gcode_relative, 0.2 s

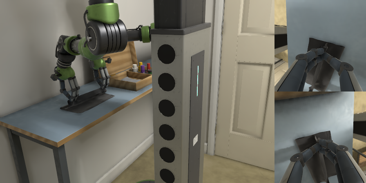R 346 -82 56, -22 3 -97, -97 13 23, 0, tips 0 -7 146, 12 5 147, -12 2 146. L 348 121 58, -22 -3 -97, 97 13 -23, 0, tips 0 11 145, 12 2 146, -12 1 146. Base. Camera -485 834 443, 53 -78 -33, -83 -55 -4

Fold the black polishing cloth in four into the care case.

T1 G91 G1 X-6.8 Y0.7 Z-3.6 A0.5 B2.0 C0.5 S0.3
T2 G91 G1 X-6.7 Y-0.3 Z-3.7 A-0.5 B2.0 C-0.1 S0.0
